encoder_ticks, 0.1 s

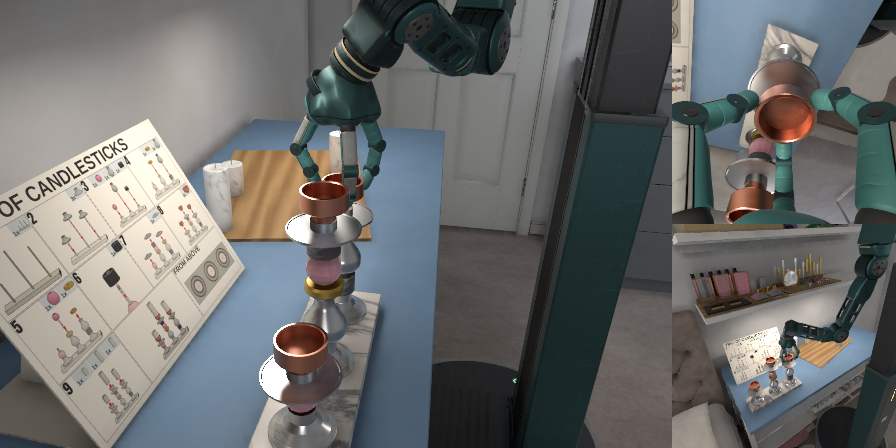R joints -71 15 98 -40 -100 -114, 274 351 989, 0 0 -100, -99 13 0, 57, tips 0 -36 152, 33 19 152, -31 18 152. Torso joints 835. Base. Camera 112 1040 1285, 21 -87 -45, -97 -24 1
1241,2224,3160,1598,907,754,57,0,-36,152,33,19,152,-31,18,152,835,0,0,2048

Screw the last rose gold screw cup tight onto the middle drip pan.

1272,2169,3240,1731,1068,471,58,0,-37,152,33,19,152,-30,18,152,835,0,0,2048
